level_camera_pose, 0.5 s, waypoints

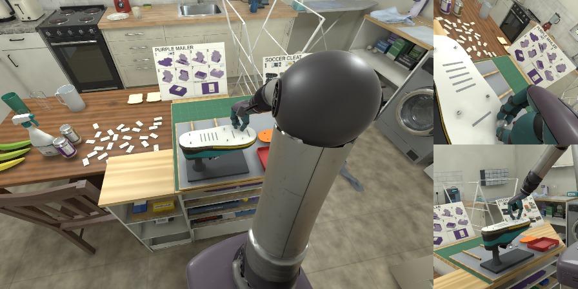R 87 525 545, 1 100 -1, -60 1 80, 9, tips 14 34 124, 24 58 126, 6 59 126, -10 42 56, -22 42 51. Base. Camera 754, 0 76 65, 100 0 0
R522631386501600499440501580009t500500500i500500500m500500500r500500500l500500500 B500500500

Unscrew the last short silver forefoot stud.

R522631386500600500403500475000t500511497i498493497m500492497l501498502 B500501500
